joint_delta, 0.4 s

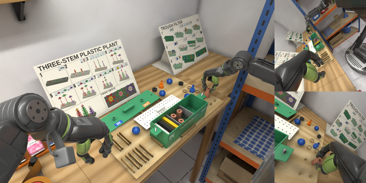R joints -7 61 10 104 51 -64 19, 438 -480 62, -1 0 -100, 99 -16 -1, 17, tips 15 28 125, 24 57 126, 7 63 125, -10 41 66, -21 39 59. L joints 86 64 -82 113 116 -68 -44, 388 183 201, -1 0 -100, -1 100 0, 20, tips 15 -30 124, 24 -64 126, 6 -65 126, -10 -40 66, -21 -39 60. Torso joints 459. Base. Camera 110 300 614, 59 -54 -60, -67 -74 0

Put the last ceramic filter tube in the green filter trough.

R501503503502503496501483t501509498i499496498m499496499r500500497l500500497 L500500500500500500500499t500500500i500501500m500500500r500500500l500500500 B500500500
